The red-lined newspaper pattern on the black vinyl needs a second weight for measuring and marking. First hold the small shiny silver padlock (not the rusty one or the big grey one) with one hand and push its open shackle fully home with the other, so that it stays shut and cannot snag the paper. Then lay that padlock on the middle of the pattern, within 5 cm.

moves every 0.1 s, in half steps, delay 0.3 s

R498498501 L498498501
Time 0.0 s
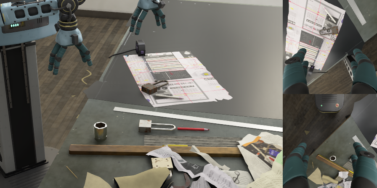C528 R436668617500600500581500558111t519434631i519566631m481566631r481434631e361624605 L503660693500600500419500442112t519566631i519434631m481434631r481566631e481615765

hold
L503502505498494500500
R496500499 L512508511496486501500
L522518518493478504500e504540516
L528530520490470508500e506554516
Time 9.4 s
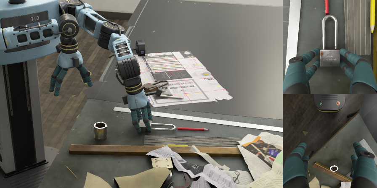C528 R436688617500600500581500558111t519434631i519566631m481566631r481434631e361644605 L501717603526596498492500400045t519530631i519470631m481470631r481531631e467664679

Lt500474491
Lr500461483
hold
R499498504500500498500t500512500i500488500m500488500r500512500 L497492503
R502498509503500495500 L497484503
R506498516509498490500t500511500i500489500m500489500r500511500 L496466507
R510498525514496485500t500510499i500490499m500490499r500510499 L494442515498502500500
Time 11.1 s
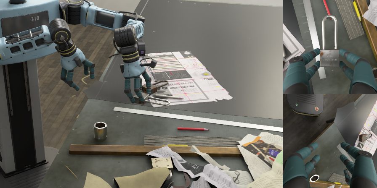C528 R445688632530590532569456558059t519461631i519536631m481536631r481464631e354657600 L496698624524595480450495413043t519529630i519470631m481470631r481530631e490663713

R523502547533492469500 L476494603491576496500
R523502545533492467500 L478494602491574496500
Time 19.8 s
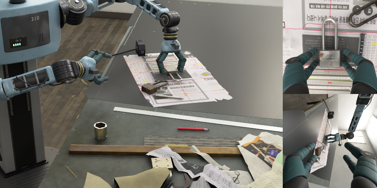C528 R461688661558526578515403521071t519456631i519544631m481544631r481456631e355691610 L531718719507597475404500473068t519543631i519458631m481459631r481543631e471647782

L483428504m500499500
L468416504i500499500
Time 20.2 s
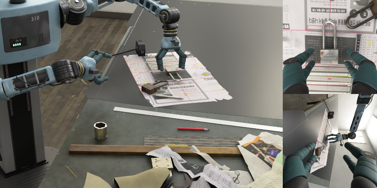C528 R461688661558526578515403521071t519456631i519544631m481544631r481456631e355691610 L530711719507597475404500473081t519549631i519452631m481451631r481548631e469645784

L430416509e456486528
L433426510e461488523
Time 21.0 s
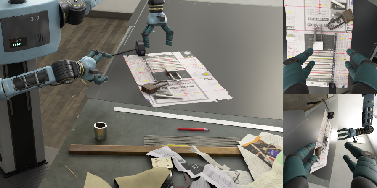C528 R461688661558526578515403521071t519456631i519544631m481544631r481456631e355691610 L514687721507597475404500473081t519549631i519452631m481451631r481548631e457641791

hold
hold
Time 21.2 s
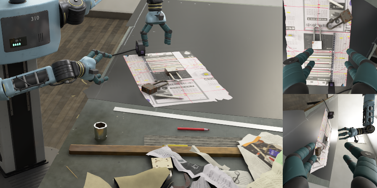C528 R461688661558526578515403521071t519456631i519544631m481544631r481456631e355691610 L513687721507597475404500473081t519549631i519452631m481451631r481548631e457641791

hold
hold
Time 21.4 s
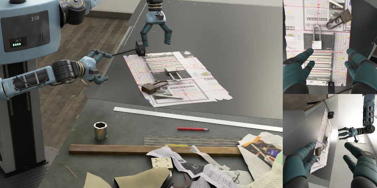C528 R461688661558526578515403521071t519456631i519544631m481544631r481456631e355691610 L513687721507597475404500473081t519549631i519452631m481451631r481548631e457641791

hold
hold
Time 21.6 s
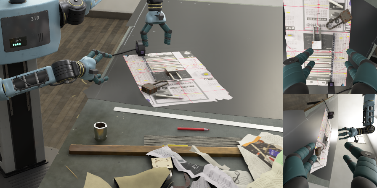C528 R461688661558526578515403521071t519456631i519544631m481544631r481456631e355691610 L513687721507597475404500473081t519549631i519452631m481451631r481548631e457641791

hold
hold
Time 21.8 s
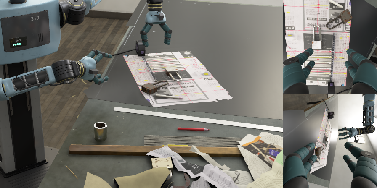C528 R461688661558526578515403521071t519456631i519544631m481544631r481456631e355691610 L513687721507597475404500473081t519549631i519452631m481451631r481548631e457641791

hold
hold
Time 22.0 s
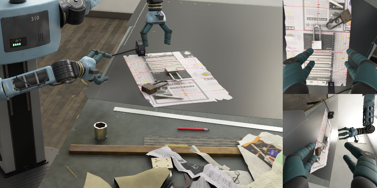C528 R461688661558526578515403521071t519456631i519544631m481544631r481456631e355691610 L513687721507597475404500473081t519549631i519452631m481451631r481548631e457641791

done
